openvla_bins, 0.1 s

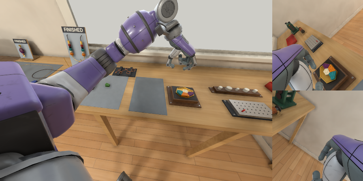R 650 226 96, 0 70 71, 99 7 -8, 16, tips 17 25 107, 17 69 108, 6 43 74, -10 40 66. L 190 -96 413, 0 69 72, -94 -24 23, 21, tips 17 -21 106, 17 -72 108, 6 -43 74, -10 -40 66. Base. Head 40 46. Camera 393, 0 -70 -71

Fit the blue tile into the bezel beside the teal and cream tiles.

128 128 128 128 128 128 44 128 128 128 128 128 128 128 128 128 128 128 128 107 119 122 128 116 116 57 128 128 128 128 128 128 128 128 128 128 128 128 128 128 128 128 128
